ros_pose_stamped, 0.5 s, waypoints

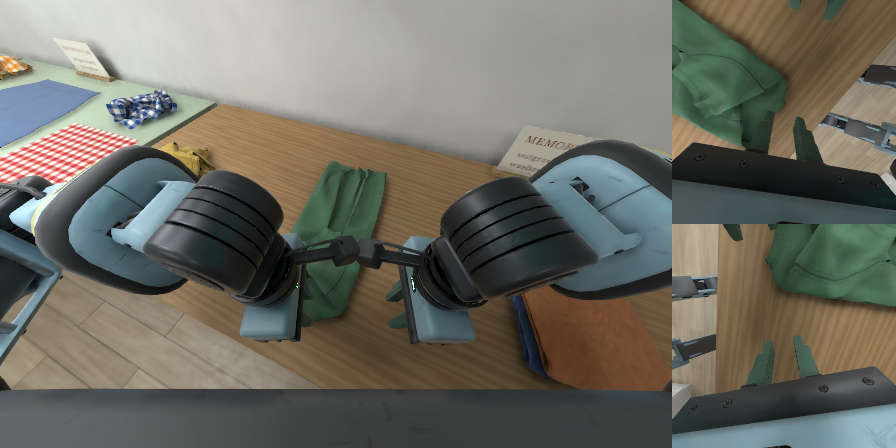R 320 -91 881, 6 17 -98, 100 -2 6, 28. L 322 48 884, 5 -17 -98, -100 0 -5, 28. Base. Head 0 52. Camera 214 -1 1225, 62 0 -79, 0 -100 0
right_pose: {position: {x: 0.3203, y: -0.0909, z: 0.8808}, orientation: {x: -0.708, y: -0.700, z: -0.083, w: 0.041}}
right_gripper: {position: 0.0279}
left_pose: {position: {x: 0.3218, y: 0.0478, z: 0.8837}, orientation: {x: 0.702, y: -0.706, z: 0.079, w: 0.043}}
left_gripper: {position: 0.0281}
base: {forward: 0.0000, left: 0.0000, turn_left: 0.000}
head: {pan: 0.001, tilt: 0.906}

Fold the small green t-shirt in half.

right_pose: {position: {x: 0.3204, y: -0.0903, z: 0.8817}, orientation: {x: -0.710, y: -0.698, z: -0.082, w: 0.040}}
left_pose: {position: {x: 0.3214, y: 0.0492, z: 0.8838}, orientation: {x: 0.702, y: -0.706, z: 0.079, w: 0.045}}
base: {forward: 0.0087, left: 0.0410, turn_left: -0.071}
head: {pan: 0.004, tilt: 0.906}
